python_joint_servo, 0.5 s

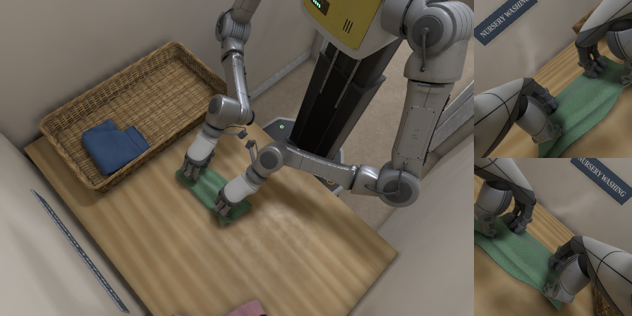R joints 18 14 -56 93 -12 -61 54, 558 2 23, 11 3 -99, 96 27 12, 35, tips 15 26 133, 25 76 135, 7 78 135, -11 77 131. L joints 18 34 -61 103 -11 -64 76, 548 144 23, 12 0 -99, -99 1 -12, 33, tips 15 -28 134, 25 -78 135, 6 -77 135, -11 -77 131. Torso joints 873. Base. Camera 809 440 1089, -31 -34 -89, -80 60 6
right.servo_j([0.315, 0.252, -0.985, 1.618, -0.202, -1.057, 0.938])
right.gripper.move(0.035)
right.move_thumb(0.015, 0.026, 0.133)
right.move_index(0.025, 0.076, 0.135)
right.move_middle(0.007, 0.078, 0.135)
right.move_ring(-0.011, 0.077, 0.131)
left.servo_j([0.311, 0.592, -1.073, 1.790, -0.196, -1.119, 1.323])
left.gripper.move(0.033)
left.move_thumb(0.015, -0.028, 0.134)
left.move_index(0.025, -0.078, 0.135)
left.move_middle(0.006, -0.077, 0.135)
left.move_ring(-0.011, -0.077, 0.131)
torso.move(0.873)
base.move(0.000, 0.000, 0.000)

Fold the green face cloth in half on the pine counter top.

right.servo_j([0.321, 0.266, -0.990, 1.666, -0.174, -1.102, 0.933])
right.gripper.move(0.043)
right.move_thumb(0.014, 0.021, 0.134)
right.move_index(0.025, 0.080, 0.136)
right.move_middle(0.007, 0.079, 0.135)
right.move_ring(-0.011, 0.079, 0.131)
left.servo_j([0.307, 0.602, -1.070, 1.835, -0.183, -1.156, 1.310])
left.gripper.move(0.043)
left.move_thumb(0.013, -0.019, 0.134)
left.move_ring(-0.011, -0.079, 0.131)
